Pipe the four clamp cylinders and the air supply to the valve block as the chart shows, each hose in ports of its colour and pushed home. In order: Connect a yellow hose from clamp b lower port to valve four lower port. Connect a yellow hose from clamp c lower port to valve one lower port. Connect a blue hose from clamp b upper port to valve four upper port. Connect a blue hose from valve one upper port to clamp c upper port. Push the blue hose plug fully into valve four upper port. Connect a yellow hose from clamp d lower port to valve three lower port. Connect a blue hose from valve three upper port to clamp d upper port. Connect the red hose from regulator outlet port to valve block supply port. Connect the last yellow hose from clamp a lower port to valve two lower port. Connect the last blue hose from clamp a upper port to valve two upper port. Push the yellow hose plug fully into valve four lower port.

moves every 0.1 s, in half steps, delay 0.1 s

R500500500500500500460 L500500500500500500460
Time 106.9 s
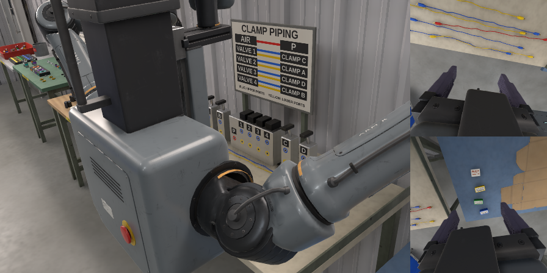C526 R631609405500600500559500419094e580538351 L467598535500600500559500419094e399529504

R493508507502500499460 L497514502502496499460e494504499
R484522519503500498460e501502487 L495534506503492498460e487508499
R476540529504502495500e505510482 L491558508504484495460e481510496
R468552539507502493460e511520473 L487576514505476494461e476510490
R461560546510502490466e513526474 L484588516507470493500e473522499
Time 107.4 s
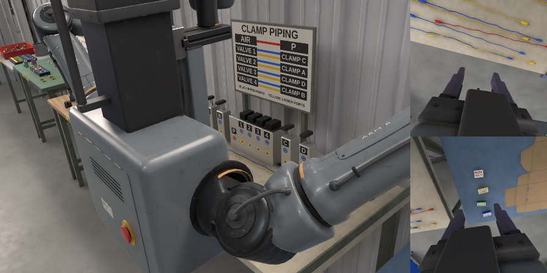C526 R627615410503600502558500419059e580539349 L466607537502600502566500425054e397531504

R456562549510502490500 L483596517509468492500e468542517
R456566552510502490500 L484600519510470490500e468554527
R454568553512502489500e522536500 L484602519510470490500e471568535
R454568553510502490500e528550505 L483602517510470493500e478566535
R456566552510502490500e528552512 L483602517511470495500
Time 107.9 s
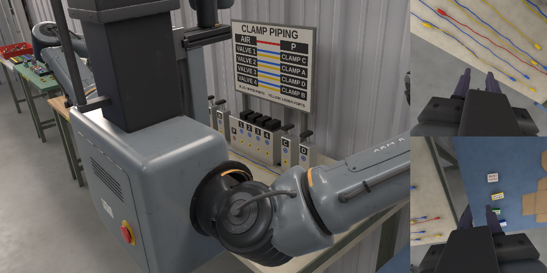C526 R615633424513598512557502418032e585547346 L461635542508599512585500447035e389543509

R459562550510502490500e521538520 L483596517511468495500
R462558543510502490500e514526524 L483586514511468495500
R469548536510502490500e512528518 L486570512512472496500
R475536527510502493500e512532511 L490554510511474498500
R487520516507500495500e509526503 L493532505509482499500
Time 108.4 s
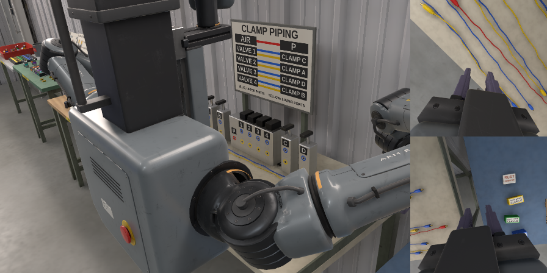C526 R605649435522595520555505417032e590557352 L457658546507597524596500473035e388555516

R495506506 L497512502504492499500
hold
hold
hold
R502498499 L500496500
R502490499e500490500 L500488500e500490500
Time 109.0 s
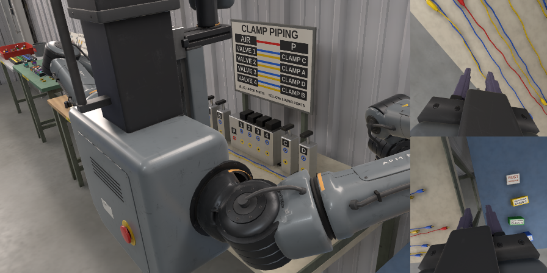C526 R603650437523595522555506417032e591561352 L456660546506596527598500479035e389557518

R500478500e500478500 L500478500e501478502
R501468502e501466502 L500468500e501466502
R500460500e500460500 L500460500e500460500
R500450500e499456498 L500450500e499454498
R500446500e499452498 L500446500e499450496
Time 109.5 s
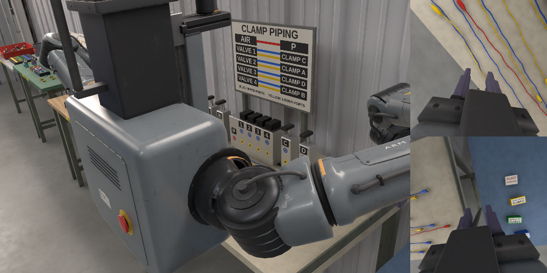C526 R604643437523595522556506417032e591554352 L456653546506596527598500479035e389550518

R500450500e499452498 L500450500e501452497
R500456500e500456500 L500456500e500458500
R499458498e500458500 L500458500e500458500
R500462500e500460500 L500462500e501460502
R500462500e500460500 L498462501e500460500
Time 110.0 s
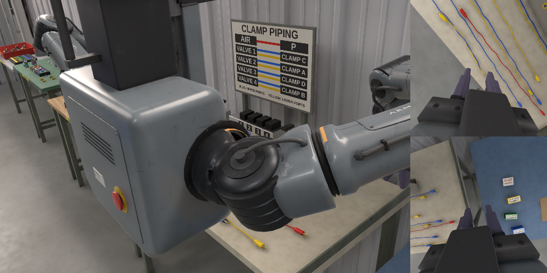C526 R603630437523595522556506417032e591541352 L456640546506596527598500479035e389537517

R500458500e500460500 L500458500e500460500
R500460500e500460500 L500460500e500460500
R500462500e500460500 L500462500e500460500
R500460500e500460500 L499460498e500460500
R500460500e500460500 L500460500e500460500
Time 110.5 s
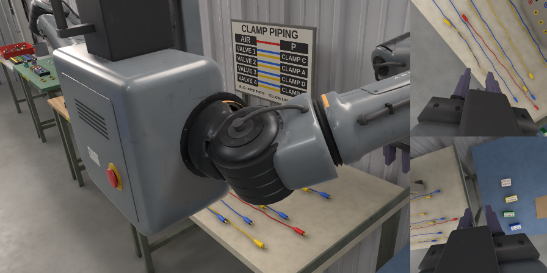C526 R604620437523595522556506417032e591530352 L456630546506596527598500479035e389526517

R500462500e500462500 L500462500e501462502
R500462500e500462500 L500462500e500462500
R500460500e500462500 L500460500e500462500
R500462500e500462500 L500462500e500462500
R500464500e500462500 L500464500e501462502
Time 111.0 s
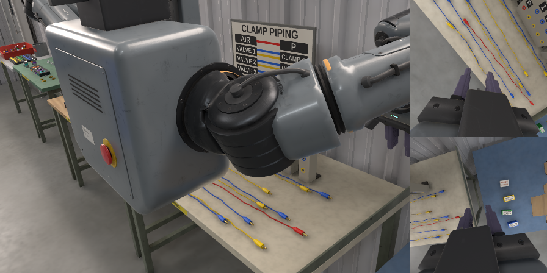C526 R603608437523595522556506417032e591519352 L456618546506596527598500479035e389515517

R500466500e501462502 L500468500e502464503
R500474500e502466503 L500474500e502468506
R500486500e501480502 L500484500
hold
hold
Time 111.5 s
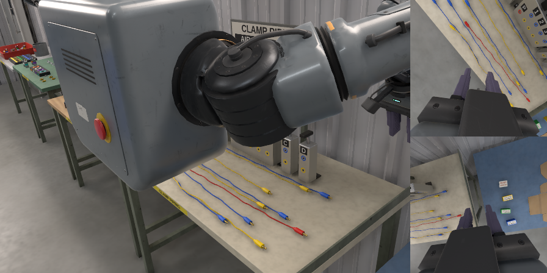C526 R604600437523595522556506417032e592510352 L456610546506596527598500479035e389506518

hold
hold
hold
B501502500
L500500500 B504508501
B508519501
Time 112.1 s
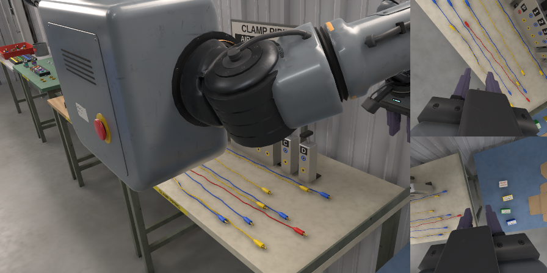C526 R603600437523595522556506417032e591510352 L456610546506596527598500479035e389507518

B513530502
B517540503
B521548503
B523554503
B525557504
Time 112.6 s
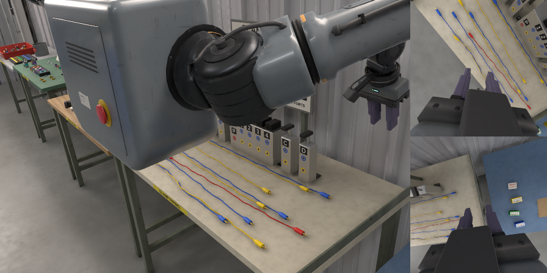C526 R599600457523595522556506418032e588510372 L451610565506596527598500480035e384507537

B525558504
B525557504
B524554504
B521549504
B518541503
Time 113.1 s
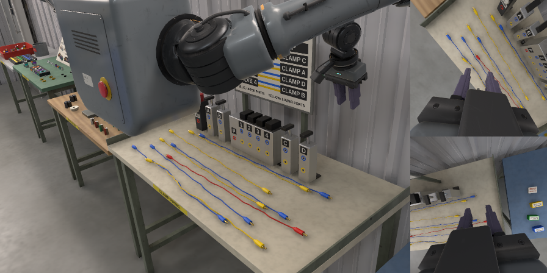C526 R591600489523595523557506418032e580510407 L442610595505596527598500481035e374507569

B514532502
B510522501
B505511501
hold
hold
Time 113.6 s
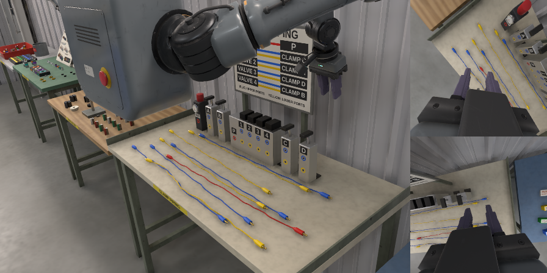C526 R586600510523595523558506419032e577510425 L435610615505596527598500482035e369507585

hold
hold
hold
hold
R513518498502504499500 L508510512500498500500
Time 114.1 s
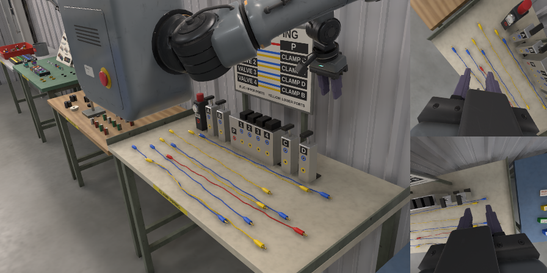C526 R586600510523595523558506419032e577510425 L435610615505596527598500482035e369507584

R527536496502510499500e510534500 L516522523502496499500
R538554496502518496500e514550503 L523532533504492499500
R545566495504526495500 L528536541507490500500
R550576492504528495500 L532544546507490500500
R552582491505528494500e511564509 L534548549506490498500
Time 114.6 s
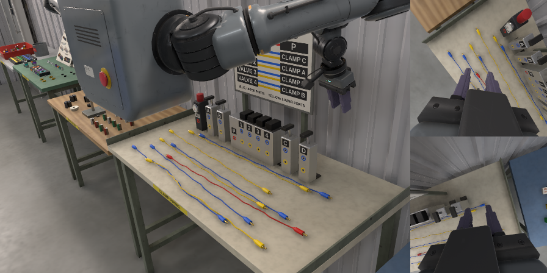C526 R595613509529594521545506411032e579519426 L441617623504595530599500489035e372519591

R549588493505528494500e510572510 L533552548504488499500
R544590494503528493500e506576515 L530554547506488501500e528648510
R540590494503528493500e501582516 L532556546507488500500e539608507
R531594496504528492500e497590514 L533554545508490502500e543570509
R522598497504528492500e490598514 L532554543508490502500
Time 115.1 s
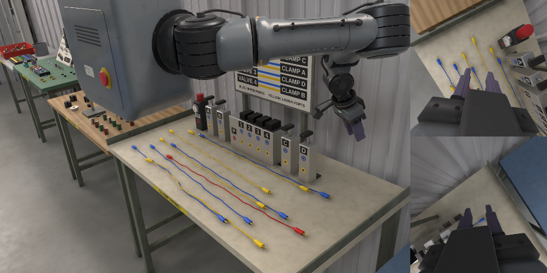C526 R608638507539591515520507402032e581539430 L450632636501594535600500500035e378554596

R508598497503528493500e483604514 L531556544507488500500
R486596500502528492500e475606517 L528560541507488500500
R465590502502528492500e468602520 L528560541507490500500
R441576509502526492500e455608516 L527562540507490500500
R421560513502526492500e438624509 L526562538507490500500e542550490
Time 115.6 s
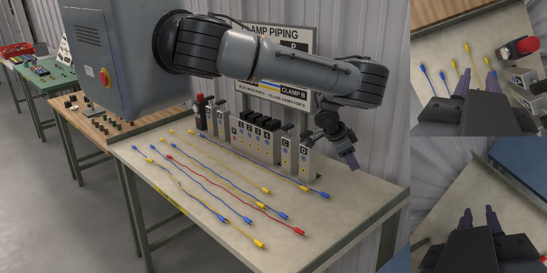C526 R605663507548588504494508401032e575566435 L458649647496592540600500510035e391570597

R408546515501528494500e419632505 L521566534508490502500
R405534514500528493500e405626510 L519568531508488502500
R402524516500528493500e396610518 L519568528507488500500
R404518523500528493500e398588524 L517570525507490500500
R417520528499528491500e415560535 L511566519507490500500
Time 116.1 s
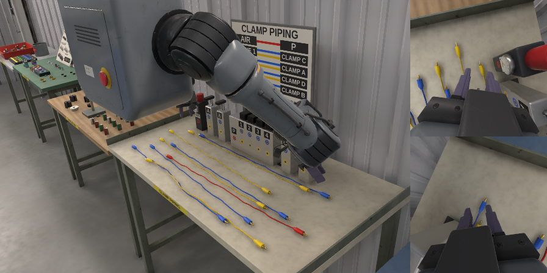C526 R582673511552585493471509405032e553600438 L463666655491590543598501520035e402582594

R434524531497528492500e441532541 L509558513507490500500
R467526530498526494500e467508544 L506546508507490500500
R495526525498522494500e490494541 L503532505506492501500
R507514514499512496500e498494526 L502516503
L501504502503498501500
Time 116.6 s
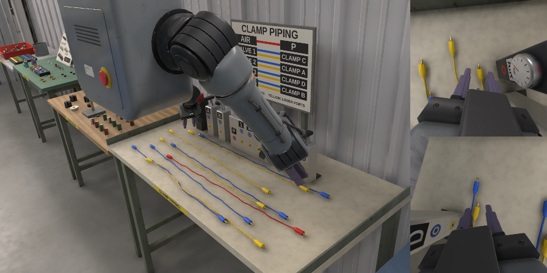C526 R569681518553581476447510415032e539607449 L465681658485587547596500529035e411588591

L498500501
R500500500
L501498502500500500494
R499500503502500503500 L502498499503494501500
R497500502505500507500 L501500497507488503500
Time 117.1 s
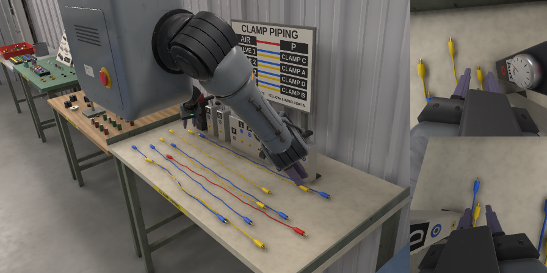C526 R569681518553582477447510416032e539607450 L465681658484586548595500531035e412589591

R496502501506500508500 L499500496509480503500
R496502501507500510500e494510480 L499498496512474504500
L501498497509482503500
L500500500
R499500503501500502500
